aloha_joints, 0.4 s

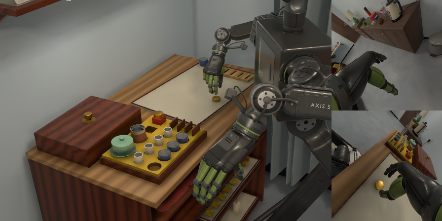R joints 102 131 -119 116 113 -66 -81, 170 -445 869, 0 2 -100, 54 84 2, 51, tips 15 14 124, 24 79 125, 6 80 125, -10 40 66, -22 39 60. L joints 59 113 -47 122 84 -67 41, 339 488 1098, 0 0 -100, -92 -38 0, 96, tips 15 12 123, 21 -106 124, 4 -106 125, -13 -107 122, -28 -104 102. Torso joints 425. Base. Camera 497 1296 1750, -5 -87 -49, -99 9 -6
[1.038, 1.970, -0.821, 2.134, 1.468, -1.163, 0.714, 1.00, 0.015, 0.012, 0.123, 0.021, -0.106, 0.124, 0.004, -0.106, 0.125, -0.013, -0.107, 0.122, -0.028, -0.104, 0.102, 1.778, 2.279, -2.079, 2.018, 1.970, -1.144, -1.421, 0.53, 0.015, 0.014, 0.124, 0.024, 0.079, 0.125, 0.006, 0.080, 0.125, -0.010, 0.040, 0.066, -0.022, 0.039, 0.060, 0.425, 0.000, 0.000, 0.000]

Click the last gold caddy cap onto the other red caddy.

[1.039, 1.971, -0.818, 2.133, 1.470, -1.165, 0.712, 1.00, 0.015, 0.012, 0.123, 0.021, -0.106, 0.124, 0.004, -0.106, 0.125, -0.013, -0.107, 0.122, -0.028, -0.104, 0.102, 1.795, 2.280, -2.109, 2.009, 1.954, -1.136, -1.428, 0.53, 0.015, 0.014, 0.124, 0.024, 0.079, 0.125, 0.006, 0.079, 0.125, -0.010, 0.041, 0.066, -0.021, 0.040, 0.060, 0.424, 0.000, 0.000, 0.000]
